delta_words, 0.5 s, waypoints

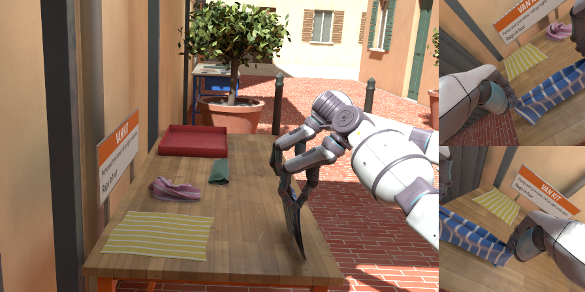R 236 443 1344, -1 100 0, -100 -1 2, 0, tips 22 56 150, 29 68 154, 6 67 152. L 229 440 1106, -1 100 -1, 100 1 -5, 0, tips 21 -55 151, 30 -69 154, 6 -66 152. Base. Camera 1459, 1 26 97, 100 -4 0

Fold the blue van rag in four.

R left 37 down 38 away 1 tipright 1t503515493i499486494m500495498 L left 36 down 38 tipaway 0t503481492i499516493m500504498 B500500500
